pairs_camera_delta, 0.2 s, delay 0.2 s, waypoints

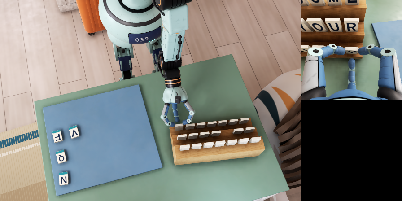R 106 91 1325, 14 97 20, -88 3 47, 30, tips 0 -26 133, 22 14 133, -16 9 130. Base. Camera 1291, 0 -41 -91

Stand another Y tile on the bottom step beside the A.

position x=+2 y=+1 z=+2 rotation rx=+3.5 ry=-3.4 rz=+2.0 grip=+5 thumb thumb_x=+0 thumb_y=-3 thumb_z=+0 index index_x=+3 index_y=+2 index_z=+0 middle middle_x=-3 middle_y=+2 middle_z=+0 | base forward=+0 left=+0 turn_left=+0.0
